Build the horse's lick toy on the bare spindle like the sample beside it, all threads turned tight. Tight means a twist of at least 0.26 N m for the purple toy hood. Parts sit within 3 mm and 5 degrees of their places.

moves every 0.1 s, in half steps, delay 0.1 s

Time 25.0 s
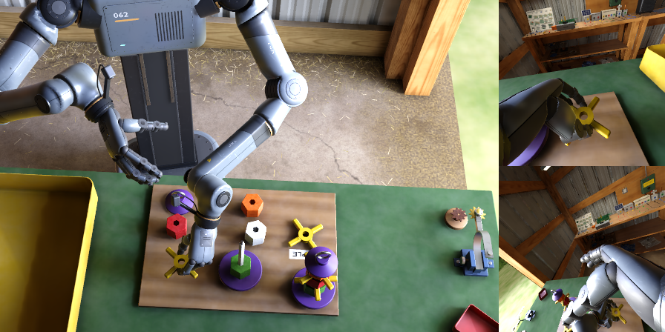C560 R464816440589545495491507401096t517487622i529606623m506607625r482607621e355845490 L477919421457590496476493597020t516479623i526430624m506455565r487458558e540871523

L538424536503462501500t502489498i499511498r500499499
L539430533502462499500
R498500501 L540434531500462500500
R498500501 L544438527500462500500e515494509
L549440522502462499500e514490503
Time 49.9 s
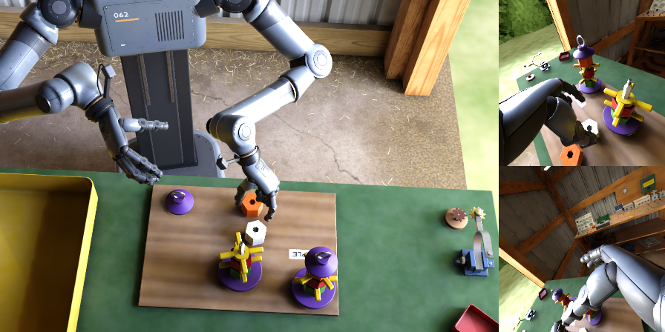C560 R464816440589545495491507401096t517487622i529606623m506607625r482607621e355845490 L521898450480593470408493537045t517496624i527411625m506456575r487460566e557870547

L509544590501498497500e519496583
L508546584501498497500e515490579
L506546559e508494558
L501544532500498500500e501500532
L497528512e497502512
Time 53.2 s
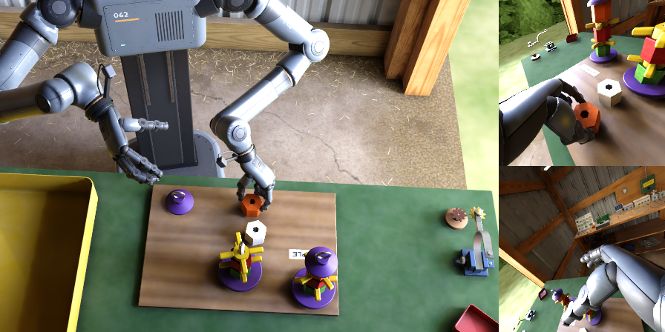C560 R464815441589545495491507401096t517487622i529606623m506607625r482607621e355845490 L521928469484594469406495534030t516486624i526423625m506456572r487460564e556876566

Lm500500497r500500497
L498500501m500500497r500500497
Lt502487498m500500497r500500497
hold
Lm500500497r500499497
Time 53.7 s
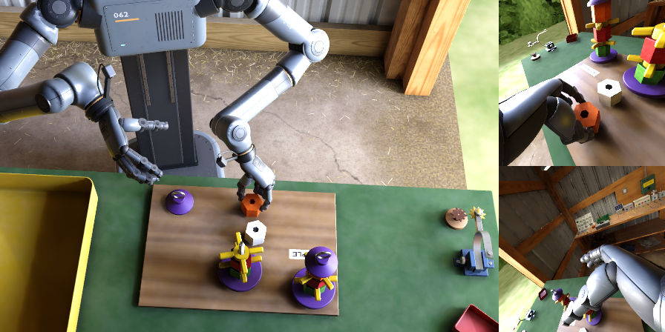C560 R464815441589545495491507401096t517487622i529606623m506607625r482607621e355845490 L521928469484594469406495534029t516486624i526423625m506456568r487460560e556876566

hold
L498500501m500500497
Lm500499498r500499499
hold
hold
L501476502
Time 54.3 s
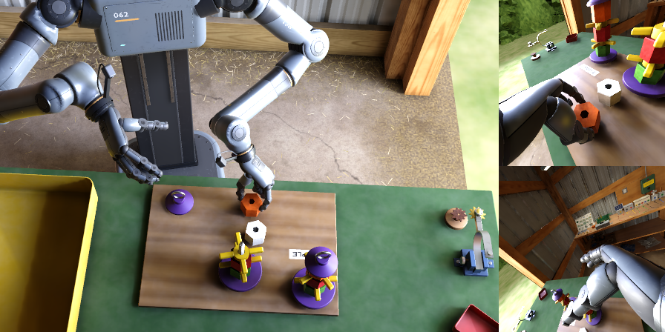C560 R464815441589545495491507401096t517487622i529606623m506607625r482607621e355845490 L521928470484594469406495534030t516486623i526424625m506455564r487458557e556876566

L502448499500502500500
L502422490499510498500
L501408478499518498500e526468480
L503410453500526500500e528462464
L507420431500530500500t504486498r500499499e523464453
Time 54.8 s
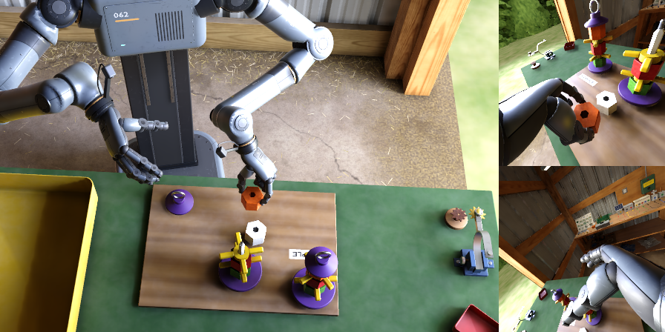C560 R464815441589545495491507401096t517487622i529606623m506607625r482607621e355845490 L521913467482594470408495540030t516486623i526424625m506455564r487458557e559872564

R499502498 L510426422500534500500e517466449
L511428419499534498500e514464448
L509426420499534498500e512462447
L510424422499534498500e507462445
L510426422498532501500e502464445
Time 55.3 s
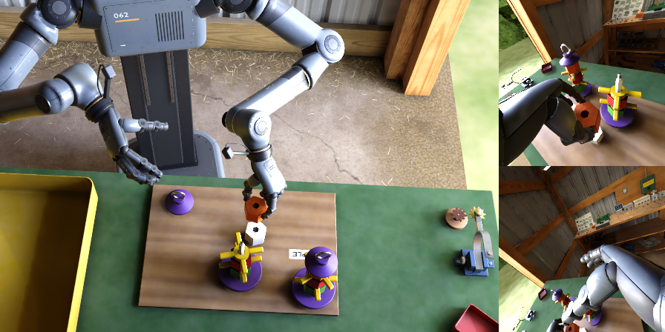C560 R464816440589545495491507401096t517487622i529606623m506607625r482607621e355845490 L523893447474594478425495565030t517486623i526423625m506455564r486457556e564862550

L508428422498528501500e499464444
L506438434498522501500
L504454450499514498500
L504474474499506498500
L501490493
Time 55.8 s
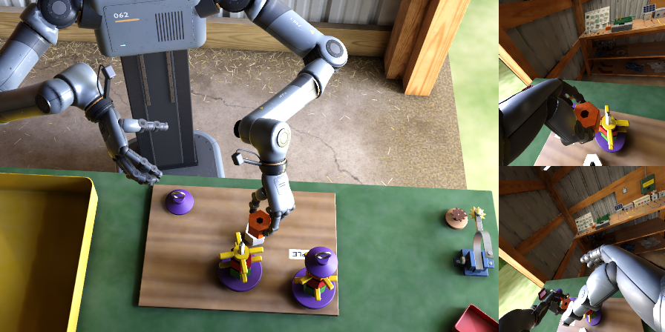C560 R464816440589545495491507401096t517487622i529606623m506607625r482607621e355845490 L525876428470594484442495581030t517486623i526423625m506455564r486457556e563853536

L499498503498500501500t502487498
hold
L497500499
L482498488
L462498477500498500500
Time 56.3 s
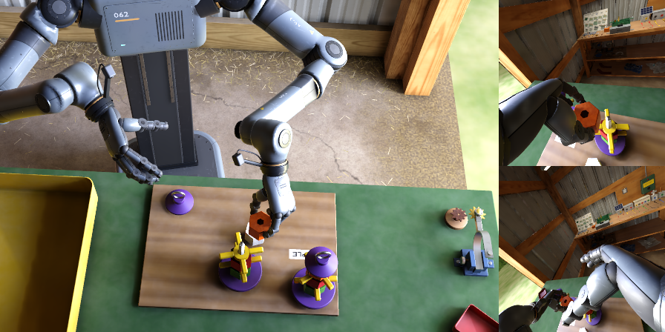C560 R464816441589545495491507401096t517487622i529606623m506607625r482607621e355845490 L525875427470594484442496581030t517486623i526423625m506455564r486457556e563853535

L452500471500494500500
L452506471
L468516481
L487526495
L501528502498498501500
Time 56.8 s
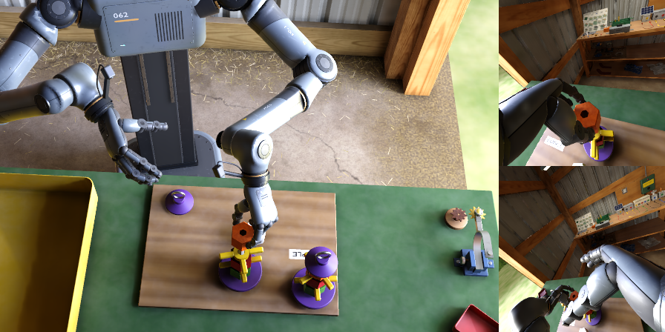C560 R464816440589545495491507401096t517487622i529606623m506607625r482607621e355845490 L515877420470594483440495580030t517486623i526423625m506455564r486457556e556855526

L503528503
L501526502
L500526500
L499532498
L500538500
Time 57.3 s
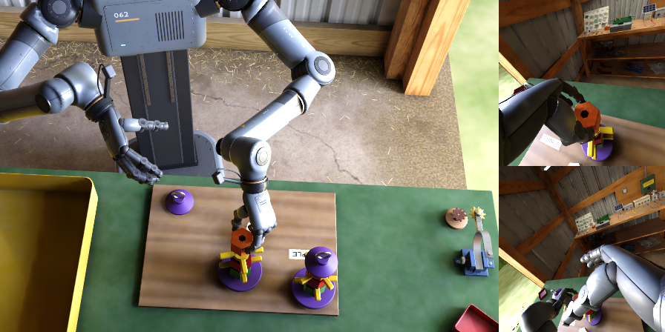C560 R464816440589545495491507401096t517487622i529606623m506607625r482607621e355845490 L515885420470594482439496579030t517486623i526423625m506455564r486457556e555859528

L501540502
L500534500t501490499i499511498e500506504
L500522500t501497500i500504500
L500510500t500501500i500499500
Lt500501500i500498500
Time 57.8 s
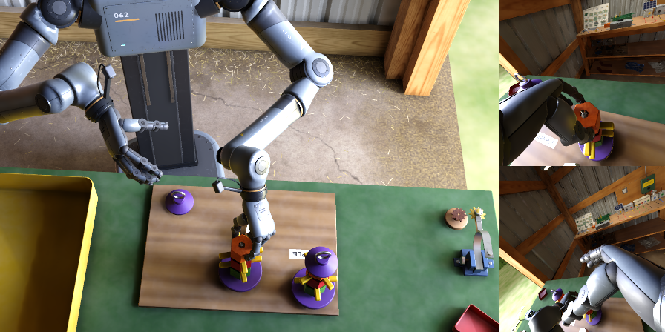C560 R464816440589545495491507401096t517487622i529606623m506607625r482607621e355846490 L515894420470594482440496580031t517487623i526424625m506455564r486457556e555861529

Lt500502500i500498500
Lt500502500i500498500
Lt500505500i501494500m500500502r500501502
Lt500508500i501491500m500501505r500501505
Lt500506500m500500506r500501505
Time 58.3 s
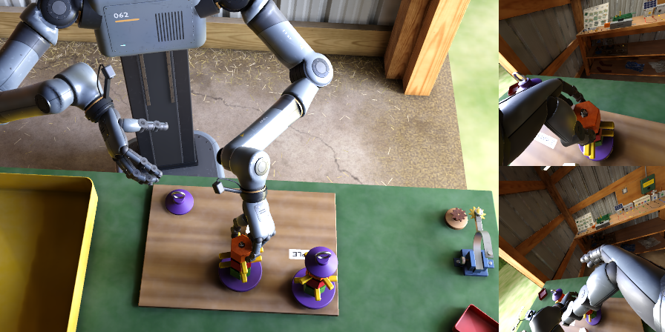C560 R464816440589545495491507401096t517487622i529606623m506607625r482607621e355846490 L515895420470594482440496580036t517490623i527419625m506455564r486457556e554861529

Lm500500506r500501505
Lm500500506r500501505
Lr500501505
Lm500500503
hold
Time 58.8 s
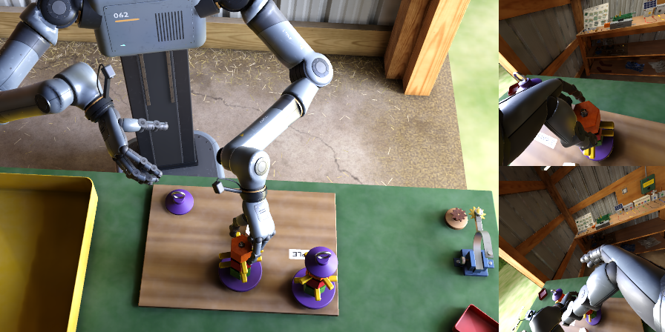C560 R464816440589545495491507401096t517487622i529606623m506607625r482607621e355846490 L515895420470594482440496580045t517496623i527412625m506456573r487459565e554861529

Lm500500501
L501494502
L508472508
L512446517502502499500
L499434538500510496500
L475436557500520491500
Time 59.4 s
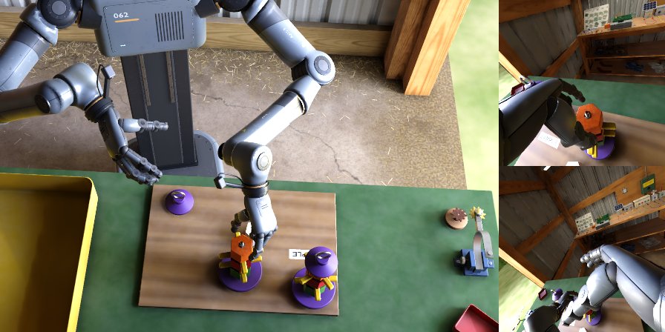C560 R464816440589545495491507401096t517487622i529606623m506607625r482607621e355846490 L516889422470594483440496580045t517496623i527412625m506456575r487459566e556859530

L446468567502530488500
L427500569501534487500t500497501i500501500e512494517
L424522566503536486500t500494501i500504500
L431530561503536486500t500495500
L436538558501536487500t500498500i500504500
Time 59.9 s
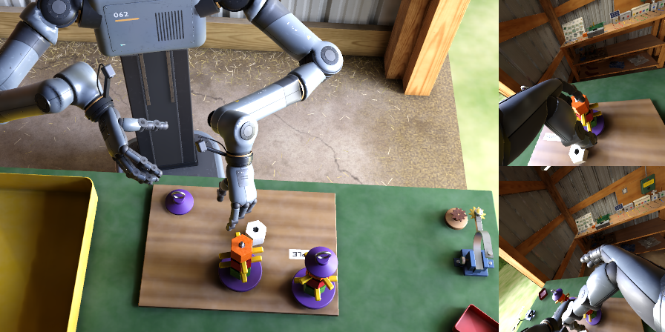C560 R464815441589545495491507401096t517487622i529606623m506607625r482607621e355845490 L502883439477597490463501593043t517494624i527413625m506456575r487459566e561857535

L438542558501536487500t500499500i500504500
L440544559501536487500t500498500i500504500
L442546558501536487500t500498500
L440550559501536487500
L437552560501536487500t500502500
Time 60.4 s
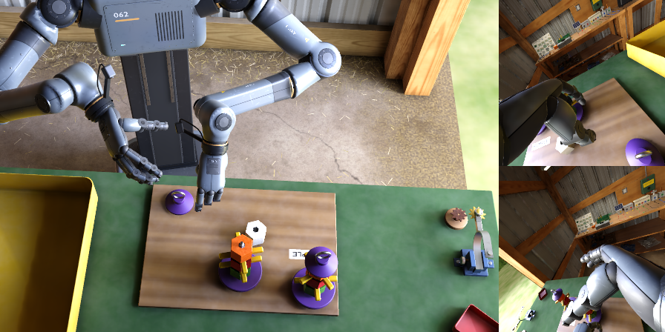C560 R464816441589545495491507401096t517487622i529606623m506607625r482607621e355845490 L486894455488599497496503600036t517490624i527419625m506456575r487459566e560860538

L436556563501534487500t500497500i500505500m500500499e488518497
L439558561502530488500t499500500i500500499m500501500
L455558548503522492500t500499500i500502500m500501500
L470552531502514495500t500499500i500498500m500500501
L486532513
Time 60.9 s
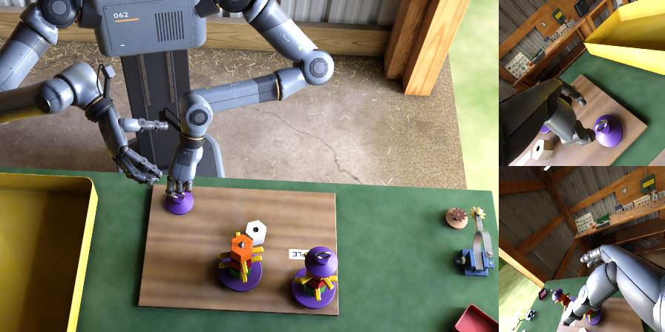C560 R464816441589545495491507401096t517487622i529606623m506607625r482607621e355846490 L471910470499600500525500597033t517489624i526421625m506457575r487459566e556866538

L495512504500502500500
Li500499500
hold
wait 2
Li500498500
Lt500506501i501493501m500499511
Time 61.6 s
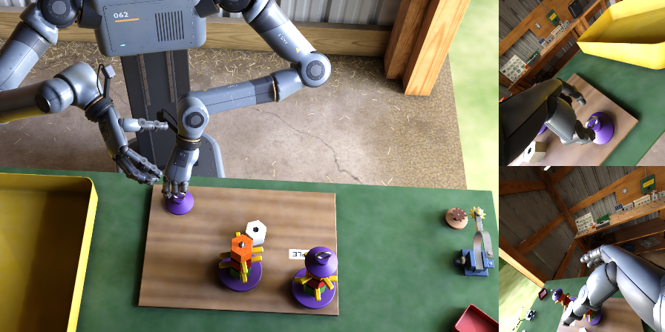C560 R464816441589545495491507401096t517487622i529606623m506607625r482607621e355846490 L469914472500600500528500596033t517488624i527420625m506456575r487459566e555868538

Lt500513501i502483501m500489531
Lt500516500i502481500m500460546
Lt500517497i502482497m500441536
Lt500513497m500448517
Lm500475503
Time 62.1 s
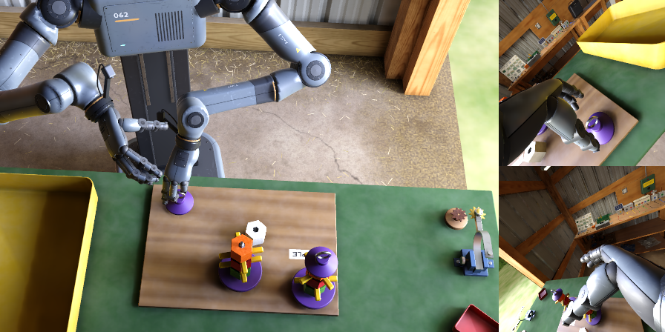C560 R464816441589545495491507401096t517487622i529606623m506607625r482607621e355846490 L469914472500600500528500596086t517506623i529397624m506411625r487459566e555868538

Lm500490499
Lm500496500
hold
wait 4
L502502499t500497501i500502501m500501500
L503508497500494500500t500488502i499510502m500506500
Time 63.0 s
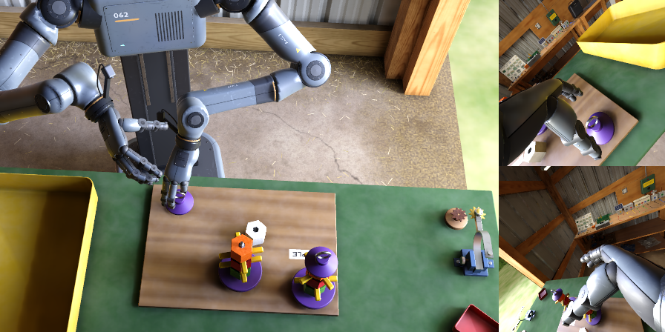C560 R464816440589545495491507401096t517487622i529606623m506607625r482607621e355846490 L469914472500600500528500596096t517513622i529394623m506393625r487459566e555868538

L503516497500488500500t500483502i498516502m500512500
L503520497500484500500t500485501m500512500
L503520497500482500500t500490500i499509499m500512500
L502520495500480500500t500491499i499508499m500512500
L501522497500480500500i499509500m500512500
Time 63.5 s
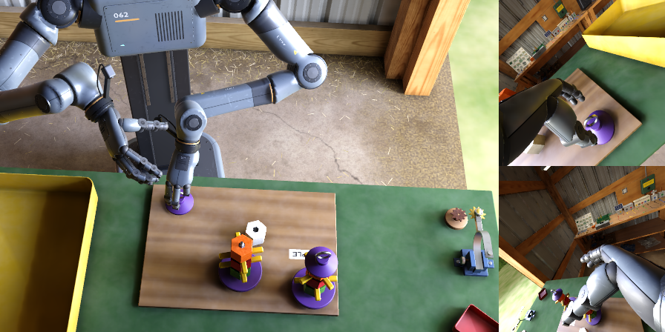C560 R464816440589545495491507401096t517487622i529606623m506607625r482607621e355846490 L470918471500600500517500599070t517495624i527411625m506406625r487459566e553871539

L502524499498482501500t500494500i500505500m500512500
L502522499498486501500t500495500i500505500m500505500
L499520498500492500500t500500501i500500499m500500499
L499520498t500496500i500503500m500501500
L500518500t500499500m500503500
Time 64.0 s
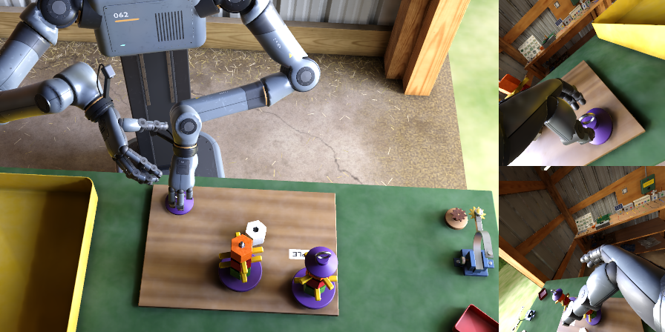C560 R464816441589545495491507401096t517487622i529606623m506607625r482607621e355845490 L470924471500600500503500600050t517486624i527420625m506419625r487459566e549876541

L500516500t500497499i500502500m500502500e500498500
L500514500t500491499i500505500m500505499r500500498
L500512500t500498500i500502500m500501500r500500501
L500510500t500494500i500504500m500504500r500500499
L500510500t500499500i500504500m500503500r500500501
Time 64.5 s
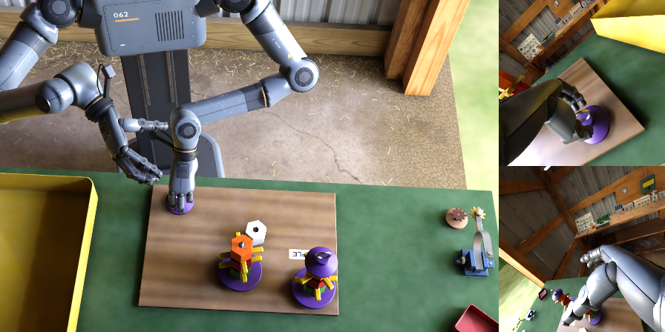C560 R464816441589545495491507401096t517487622i529606623m506607625r482607621e355845490 L470928471500600500503500600040t517480623i526424625m506424624r487459565e548876541

L500510500i500502500m500501500
L500508500t500493499i500504499m500503499r500500499
L500504500t501487498i500506499m500506499r500500497
L500502500t501485497i499507499m500507498
Li500506499m500506499r500500497
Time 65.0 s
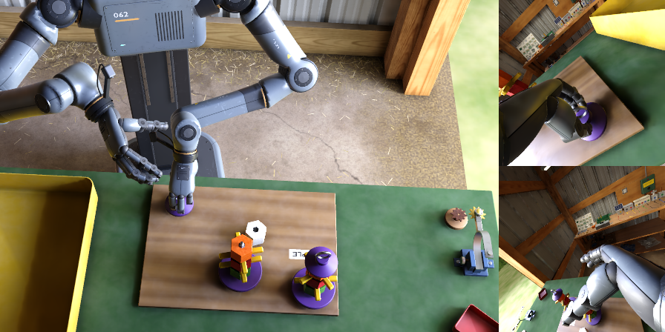C560 R464816441589545495491507401096t517487622i529606623m506607625r482607621e355845490 L470930471500600500503500600029t517474623i526429624m506428624r487459565e548877542

Lt501490498i499507499r500500497
Lt501492499
Lt501494499i500506499m500503500r500500497
hold
Lr500499497
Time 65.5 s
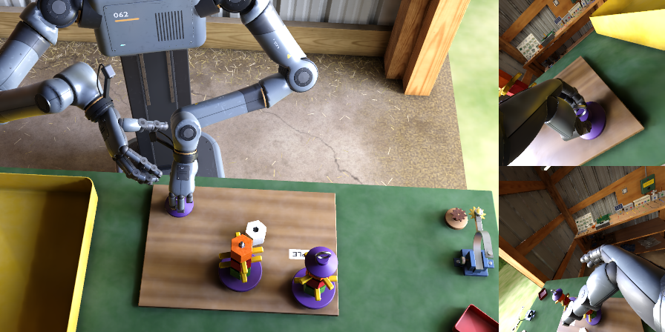C560 R464816441589545495491507401096t517487622i529606623m506607625r482607621e355845490 L470930471500600500503500600025t517472623i526430624m506431624r487459560e548877542

Lt501492498i499507499m500504499
hold
Lr500499499
hold
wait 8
L502478499
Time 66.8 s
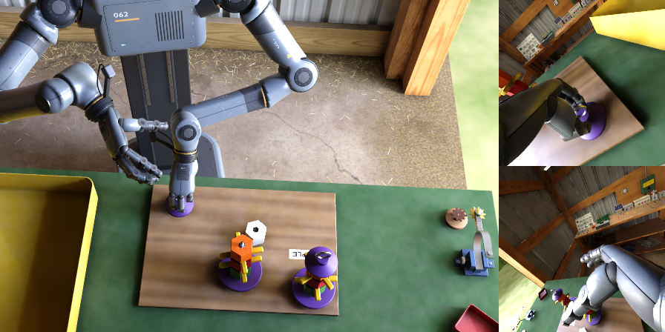C560 R464816441589545495491507401096t517487622i529606623m506607625r482607621e355845490 L470930471500600500503500600025t517473623i526431625m506431624r486458557e548877542

L504454498
L516430487t501490498e517476484
L528418475e525464478
L540416461t501489497i499507498m500504499
L549424452t501487497i499508498m500505499
